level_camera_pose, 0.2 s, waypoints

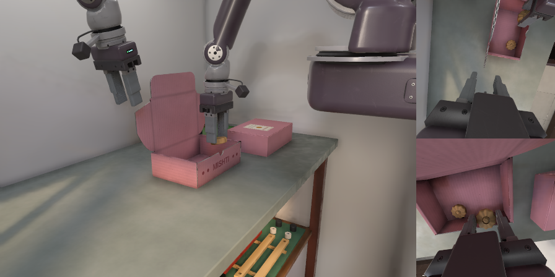R 23 227 811, 1 100 1, 56 -1 83, 46. L -184 102 690, 14 97 21, 83 0 -55, 39. Base. Camera 318, 0 28 96, 100 1 0
R506557453501600501556499583046 L454525422514597521583500445039 B500500500

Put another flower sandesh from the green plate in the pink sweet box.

R505568452500600500556500583044 L454526423
